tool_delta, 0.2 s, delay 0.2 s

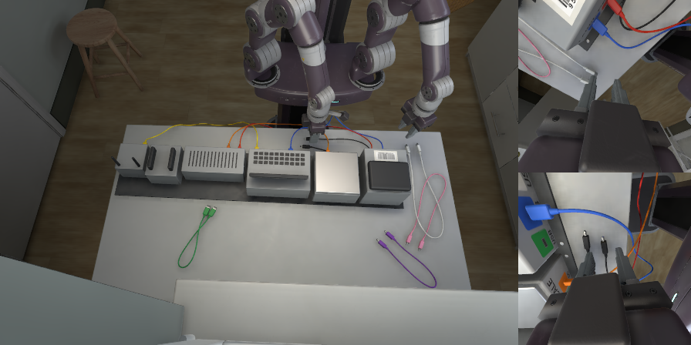R 170 1099 640, 0 100 0, -6 0 100, 40. L 473 1023 610, -1 100 0, -45 0 89, 30. Base. Camera 1139, -2 91 41, 100 2 0

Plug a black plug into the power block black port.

R500500501500500500485 L500500500 B500500500
